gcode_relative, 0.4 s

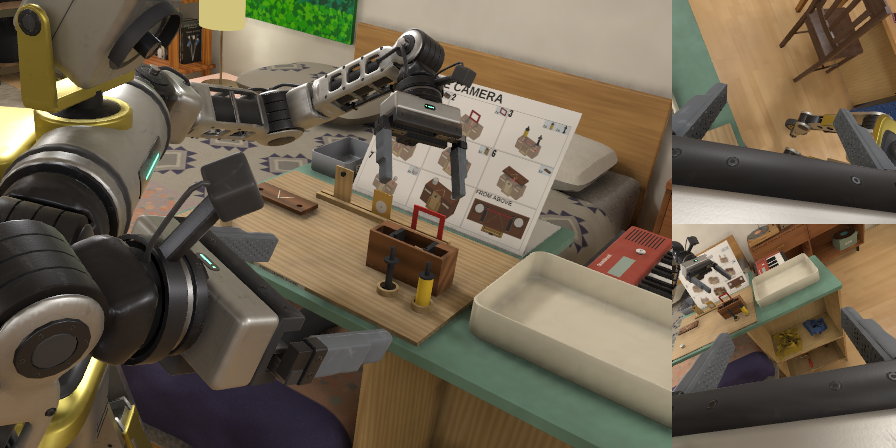R 291 -366 410, 68 66 -33, 65 -74 -15, 110. L 456 162 278, 3 -74 -67, -93 -28 26, 110. Base. Camera 271 -811 684, 6 89 -44, 100 -3 9

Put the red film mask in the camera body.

T2 G91 G1 X28.0 Y94.3 Z-55.0 A21.4 B11.7 C37.4 S110.0
